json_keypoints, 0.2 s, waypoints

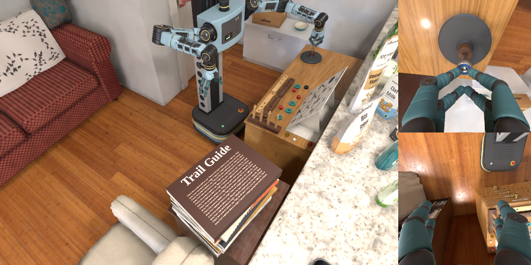R 322 -426 992, 0 0 -100, 0 100 0, 112, tips 19 -66 131, 19 66 131, -19 66 131, -19 -66 131. L 443 586 821, -9 33 -94, -96 -27 0, 11, tips 18 13 131, 19 -14 132, -19 -6 130, -19 6 130. Base. Camera 1118 -1228 1972, -49 41 -77, 71 70 -8
{"right": {"points": [322.6, -426.2, 1111.6, 322.3, -492.0, 991.6, 322.4, -360.3, 991.6], "thumb": [18.6, -65.8, 131.2], "index": [18.6, 65.7, 131.2], "middle": [-18.6, 65.7, 131.2], "ring": [-18.6, -65.7, 131.2]}, "left": {"points": [454.2, 546.3, 933.5, 428.6, 581.8, 820.8, 458.2, 590.1, 820.9], "thumb": [18.4, 13.0, 131.2], "index": [18.6, -13.9, 131.9], "middle": [-18.6, -5.7, 130.2], "ring": [-18.6, 6.0, 130.0]}, "base": [0.0, 0.0, 0.000]}

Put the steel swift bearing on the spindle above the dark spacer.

{"right": {"points": [322.7, -426.1, 1111.6, 322.3, -491.9, 991.6, 322.4, -360.2, 991.6]}, "left": {"points": [453.6, 546.1, 926.8, 433.2, 583.1, 814.1, 452.4, 588.4, 814.1], "thumb": [18.5, 5.0, 128.1], "index": [18.6, -0.9, 126.9], "middle": [-18.6, 1.7, 126.9], "ring": [-18.6, -1.7, 126.6]}, "base": [-0.1, -0.1, 0.000]}
